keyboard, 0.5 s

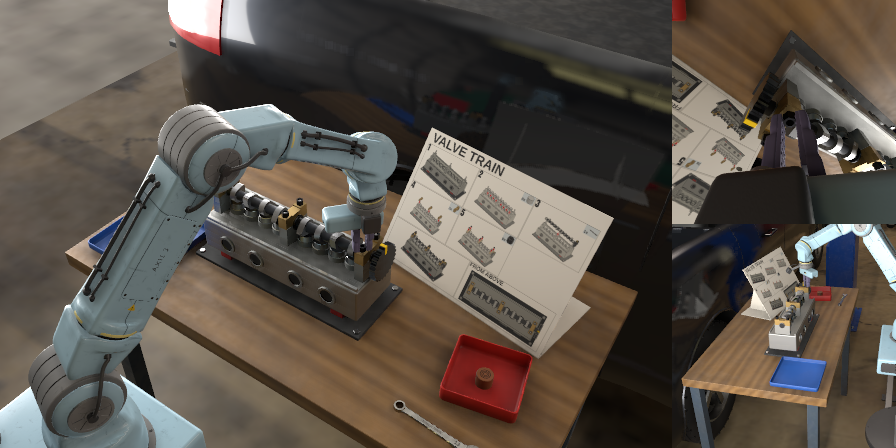R 53 836 943, 1 100 -1, -97 1 -22, 12. Base. Camera 1030, 0 64 77, 100 0 0

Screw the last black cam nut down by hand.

> a2 s6 e61 x12
